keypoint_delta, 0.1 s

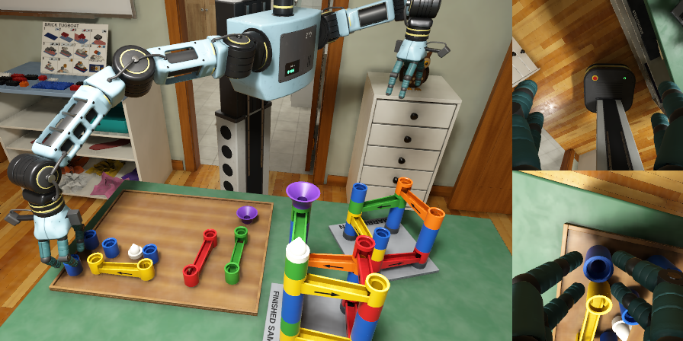R -419 594 549, 0 100 0, -9 0 100, 27, tips 18 -22 131, 19 22 131, -19 22 131, -19 -22 131. L 435 356 987, 0 100 0, -64 0 -77, 112, tips 19 66 131, 19 -66 131, -19 -66 131, -19 66 131. Base. Camera 661, 0 55 83, 100 -1 0

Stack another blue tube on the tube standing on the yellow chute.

R500519502501500495500500504t500500500i500500500m500500500r500500500 L500500500500500500500500500 B500500500
